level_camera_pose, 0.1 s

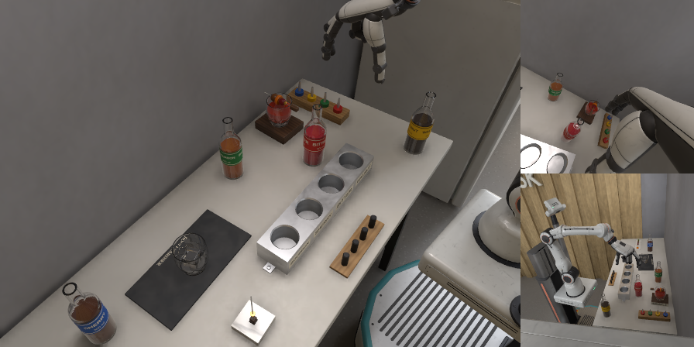R 205 579 869, 0 100 0, -69 0 72, 129, tips 21 -9 177, 34 138 179, 9 143 178, -14 57 94, -30 56 85. Base. Camera 916, -2 74 67, 100 3 0
R551645467500600500431500572129t500500500i500500500m500500500r500500500l500500500 B500500500

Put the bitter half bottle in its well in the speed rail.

R547649467500600500434500575109t500512500i500490499m500488500
